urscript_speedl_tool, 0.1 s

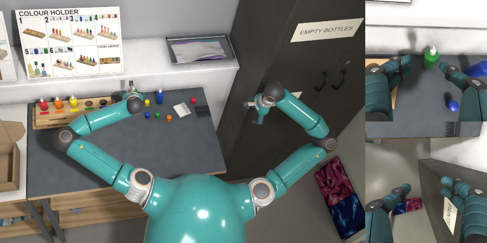R 445 1304 934, -6 97 25, -19 -25 95, 53, tips 0 -36 145, 12 34 147, -12 34 147. L -81 1428 1089, -11 66 74, 99 -1 15, 47, tips 0 33 146, 12 -31 146, -12 -32 147. Base. Camera 1526, 9 83 55, 99 -11 0

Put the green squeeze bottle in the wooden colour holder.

speedl(in_tool([0.000, 0.000, 0.000, 0.00, 0.00, 0.00]), a=5) # right
rq_move(147) # right
set_thumb([0.000, 0.000, 0.000]) # right
set_index([0.000, 0.000, 0.000]) # right
set_middle([0.000, 0.000, 0.000]) # right
speedl(in_tool([0.009, 0.038, 0.012, -0.04, 0.03, 0.01]), a=5) # left
rq_move(159) # left
set_thumb([0.000, 0.000, 0.000]) # left
set_index([0.000, 0.000, 0.000]) # left
set_middle([0.000, 0.000, 0.000]) # left
set_base([0.000, 0.000, 0.00])
